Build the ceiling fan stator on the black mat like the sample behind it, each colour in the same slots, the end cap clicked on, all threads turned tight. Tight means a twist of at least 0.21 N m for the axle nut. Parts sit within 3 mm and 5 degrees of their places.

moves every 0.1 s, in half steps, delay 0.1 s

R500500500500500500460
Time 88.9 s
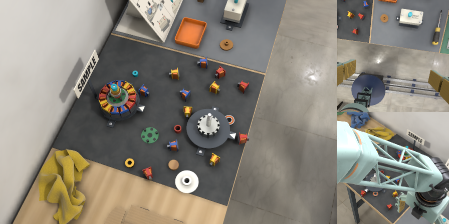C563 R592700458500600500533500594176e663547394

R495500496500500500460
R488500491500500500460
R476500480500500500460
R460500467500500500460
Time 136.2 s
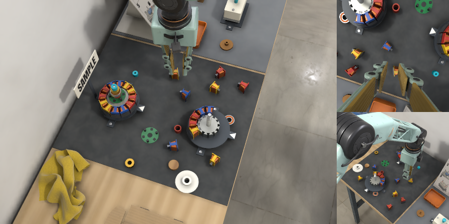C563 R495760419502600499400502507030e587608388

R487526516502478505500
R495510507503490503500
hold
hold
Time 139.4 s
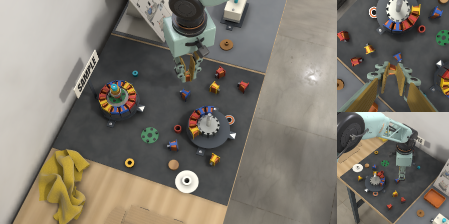C563 R505755408498600501408498461021e594595381

R575498409498444495500
R569498420498450495500
R558500431498458495500
R539502451498470495500
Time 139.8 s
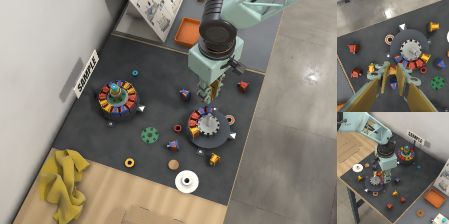C563 R521754389498600501431500428021e601583370

R525504471497482497500
R511502489497492497500
hold
R498500499
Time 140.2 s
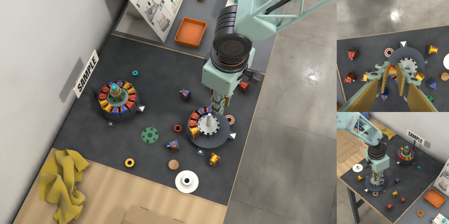C563 R527754382499600501443500418021e603580366

hold
R500500500
hold
R500502500
R499508502
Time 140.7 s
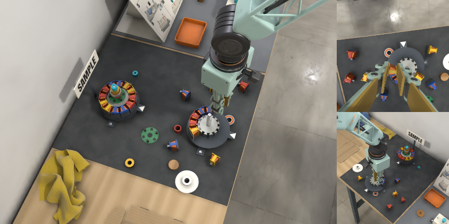C563 R527754382500600500443500418021e603581367

R499516502
R499520502
R500524500
R500526500
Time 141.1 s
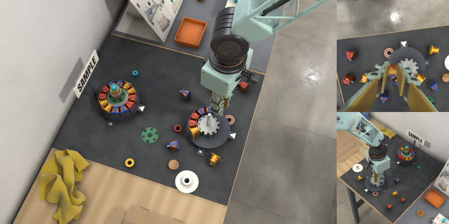C563 R527757382500600500443500418021e601582367

R500526500
R500522500
R501520498
R500516500
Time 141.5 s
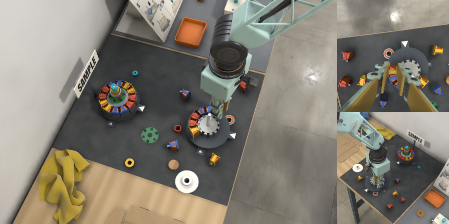C563 R526763382500600500443500418021e598585368

R500512500
R500506500
hold
R500502500
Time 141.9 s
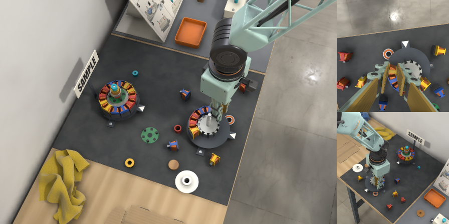C563 R526765382500600500443500418021e597587368

hold
hold
R500502500500500500510
R500502500500500500508
hold
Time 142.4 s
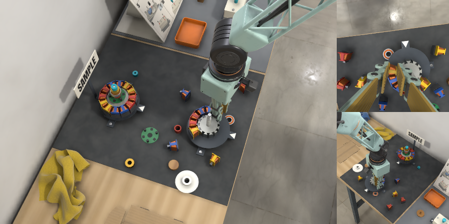C563 R526765382500600500443500418022e597587368

hold
hold
hold
hold
hold
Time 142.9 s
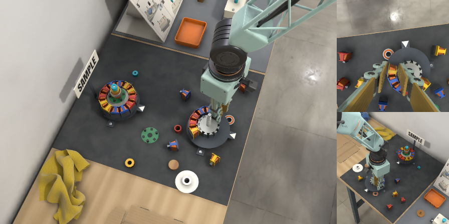C563 R526766382500600500443500418030e597587368

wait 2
R500490500
R500478500
R502458501
R500442500
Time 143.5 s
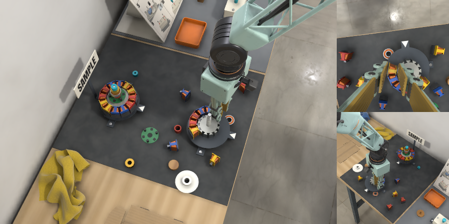C563 R526763382500600500443500418030e598586368

R500432500
R501436498
R499454493
R499472482
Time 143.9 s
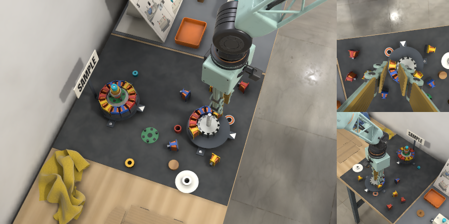C563 R527752382499600500443500418030e605578366

R495488459
R494498435
R491508410501498498500
R488522396
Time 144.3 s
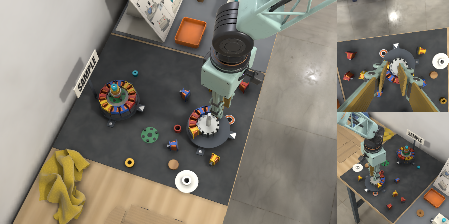C563 R526746374500600500443500418030e606576361

R488540396498498499500
R490556408
R491566432497498501500
R494566455
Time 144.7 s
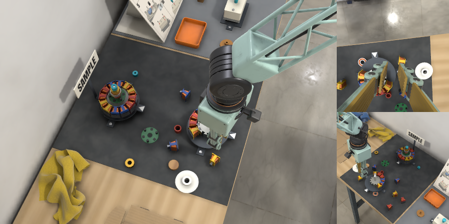C563 R523754352501600501444501417030e600580348

R498550478
R500530494
R500510500
R499504502
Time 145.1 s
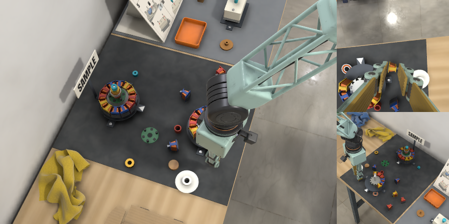C563 R523765346501600501445501417030e594587345

hold
hold
R500508500500500500507
R500516500500502500500
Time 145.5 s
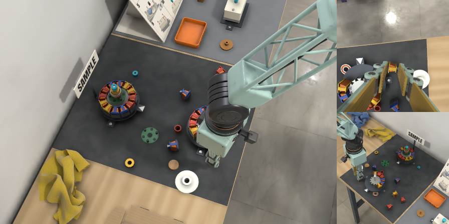C563 R523765346500600500445500417030e594587345

R500524500
R500522500
R500516500
R500510500
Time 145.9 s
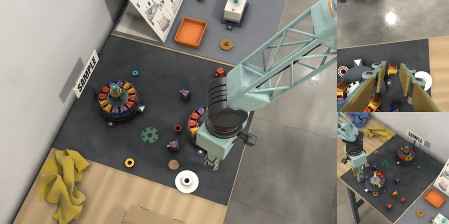C563 R523770346500600500444500417037e592590345

hold
R500502500
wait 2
R500500500500500500476
hold
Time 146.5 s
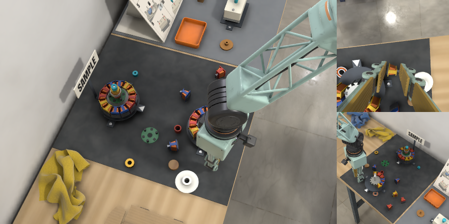C563 R523771346500600500444500417037e592591345

hold
hold
hold
hold
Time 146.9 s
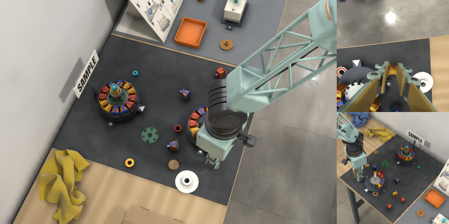C563 R523771346500600500444500417022e592591345

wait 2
R500490500
R501476503
R504454512500506500500
R505434526500514500500
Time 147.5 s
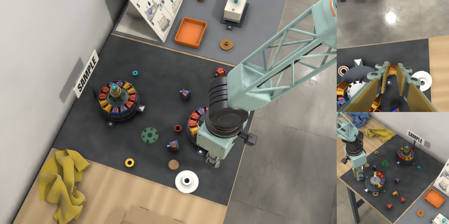C563 R523768346500600500444500417021e593589345

R512420552500526500500
R517418576499536497500
R522434595499546497500
R525454600499550497500
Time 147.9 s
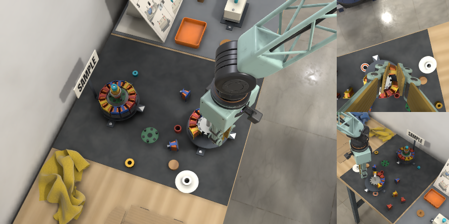C563 R526751359499600499427499432021e602578351

R522480586501542498500
R516498562503530497500
R507522535505518498500
R502536516503508497500
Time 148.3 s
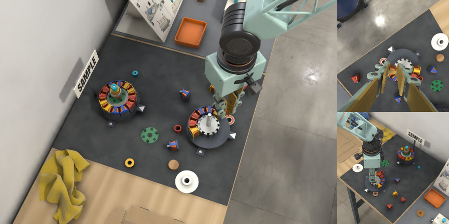C563 R530747376499600498411499455021e608574363

R499538504503502499500
R500528500
R501512498
hold
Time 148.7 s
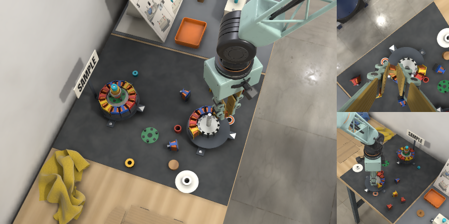C563 R530754377501600500410500457021e604579364

R500500500
hold
R500502500
R500506500
R500512500
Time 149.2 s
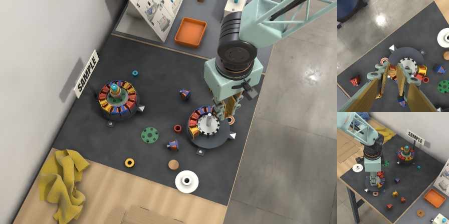C563 R530754377500600500410500457021e604579364

R500518500
R500522500
R500524500
R500526500
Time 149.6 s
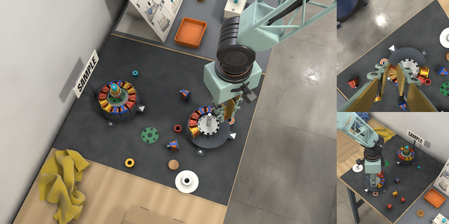C563 R530759377501600500410500457021e602581364

R500524500
R500522500
R500518500
R500514500
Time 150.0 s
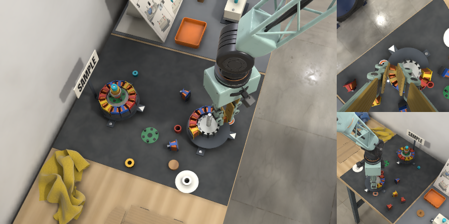C563 R530764377500600500410500457021e599584365

R500508500
R500504500
hold
hold
R500502500500500500510
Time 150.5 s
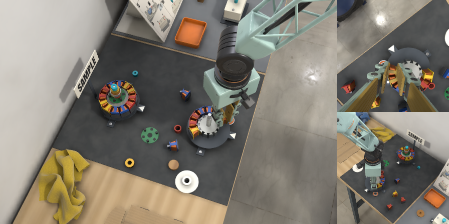C563 R530766377500600500410500457021e598585365

R500502500500500500508
hold
hold
hold
hold
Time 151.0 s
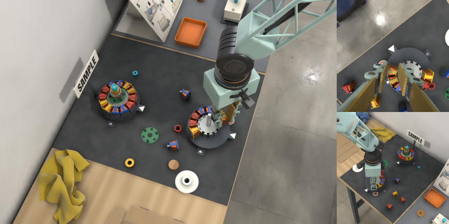C563 R530766377500600500410500457030e598585365

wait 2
R500488500
R500476500
R502462501
R500456500
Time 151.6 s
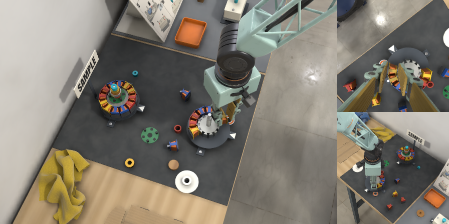C563 R530762377500600500410500457030e599584364

R501464503
R501480509
R501494530500496500500
R502500555500490500500
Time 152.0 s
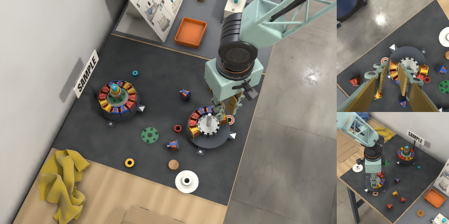C563 R530756378500600500410500456030e603579364

R503500583500486500500
R503502605500484500500
R506504619500482500500
R506512621500480500500
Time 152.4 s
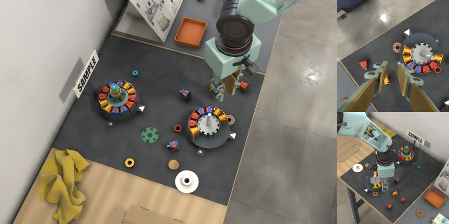C563 R531756397500600499415500447030e604581374

R506528610502482501500
R505542595502486501500
R504542566504490500500
R503530542504494500500
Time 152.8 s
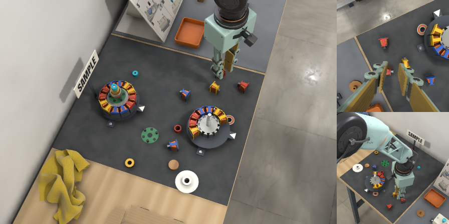C563 R532762420500600498423499437030e603588390

R500514515
hold
hold
hold
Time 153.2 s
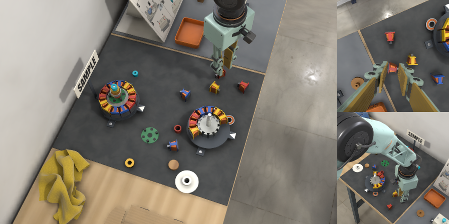C563 R532765423500600499424500435030e602591394

R500510500502500501507
R499518497502502501500
R499524497
R498522499500502500500
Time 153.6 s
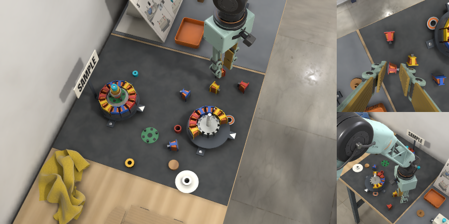C563 R531768423500600500423500436037e601592394

R500516500
R500510500
R500504500
hold
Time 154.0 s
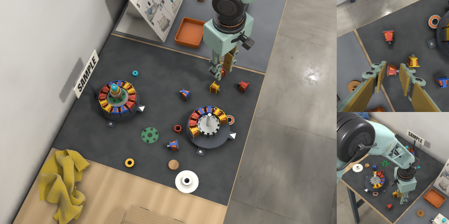C563 R531771423500600500423500436037e599594394

hold
hold
R500500500500500500476
hold
hold
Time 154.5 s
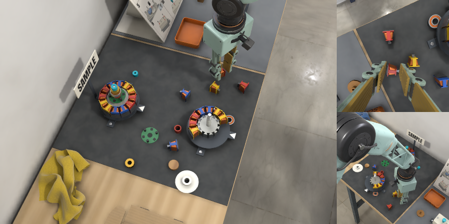C563 R531771423500600500423500436034e599594394

hold
hold
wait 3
R501492498
R500478496500502500500
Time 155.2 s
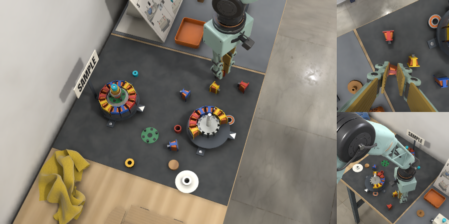C563 R531771423500600500423500436021e599594394

R500456483500508500500
R499440465500514500500
R497438436500526500500
R496446414499536497500
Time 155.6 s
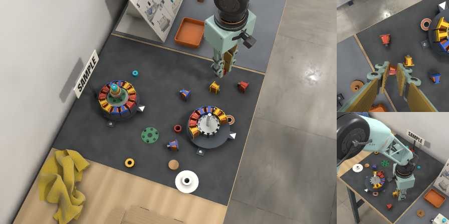C563 R531763419499600500419500441021e603588390

R497466395499542497500
R494482386499546497500
R496494382498548499500
R495498384496548499500
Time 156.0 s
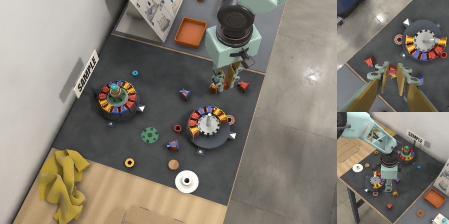C563 R531755398500600501405500469021e605580376

R497500395496544500500
R496502412496536500500
R498500439496524499500
R500502463496516499500
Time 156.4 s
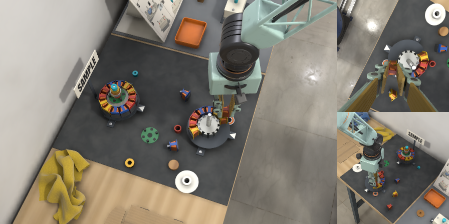C563 R530754375500600502400500501021e604578362

R498504484
hold
hold
hold
